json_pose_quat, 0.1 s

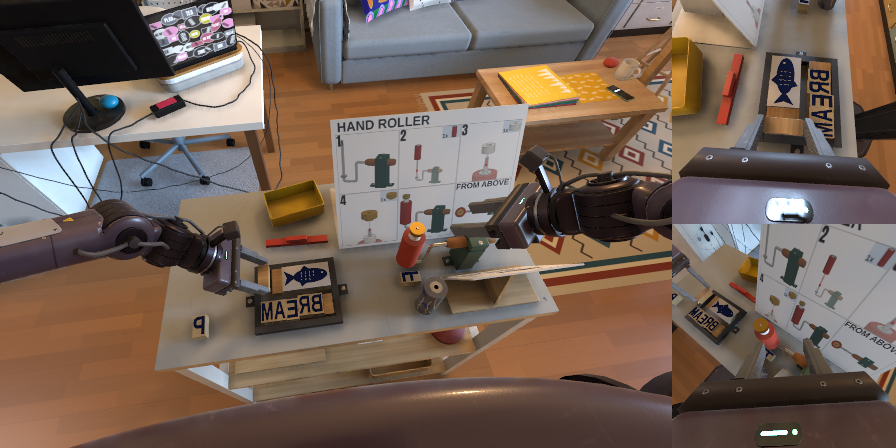R 422 -290 215, 51 44 -74, 64 -77 -1, 54. L 437 104 64, 0 -60 -80, -100 0 0, 57. Base. Head -8 56. Camera 125 -11 693, 55 -8 -83, -14 -99 0
{"right": {"position": [0.422, -0.290, 0.215], "rotation": [0.127, -0.878, -0.317, -0.337], "gripper": 0.054}, "left": {"position": [0.437, 0.104, 0.064], "rotation": [0.222, 0.672, -0.670, 0.225], "gripper": 0.057}, "base": [0.000, 0.000, 0.000], "head": [-0.140, 0.976]}

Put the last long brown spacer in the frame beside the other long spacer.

{"right": {"position": [0.421, -0.290, 0.215]}, "left": {"position": [0.439, 0.103, 0.063], "gripper": 0.047}}
